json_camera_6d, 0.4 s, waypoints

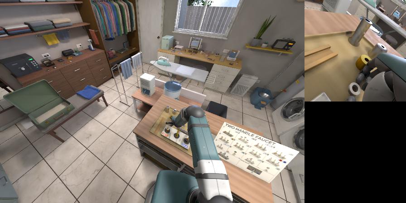R 199 235 1085, -16 66 74, 25 -70 67, 19, tips 17 23 106, 17 70 108, 6 44 74. Base. Camera 941, 0 -70 -71
{"arm": {"position": [0.199, 0.235, 1.085], "rotation": [-0.954, -0.295, 0.051, 0.251, -0.695, 0.673], "gripper": 0.019, "thumb": [0.017, 0.023, 0.106], "index": [0.017, 0.070, 0.108], "middle": [0.006, 0.044, 0.074]}, "base": [0.000, 0.000, 0.000]}

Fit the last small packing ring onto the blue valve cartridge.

{"arm": {"position": [0.199, 0.235, 1.087], "rotation": [-0.954, -0.295, 0.051, 0.251, -0.693, 0.676], "gripper": 0.012, "thumb": [0.018, 0.027, 0.107], "index": [0.018, 0.064, 0.108], "middle": [0.006, 0.044, 0.073]}, "base": [0.000, 0.000, 0.000]}
